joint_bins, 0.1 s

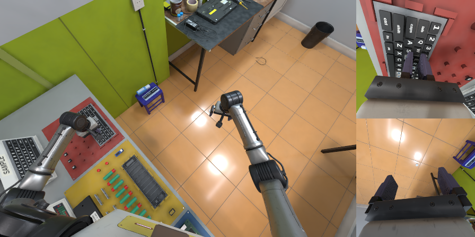R joints 37 14 -42 73 33 -95 33, 565 -139 58, 0 0 -100, 0 100 0, 94. L joints -20 43 12 102 45 -86 59, 298 518 28, 0 0 -100, -86 51 0, 15. Torso joints 452. Camera 214 14 772, 35 9 -93, 26 -97 0

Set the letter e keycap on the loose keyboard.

128 128 128 128 128 128 128 255 128 127 127 127 127 129 128 25 128
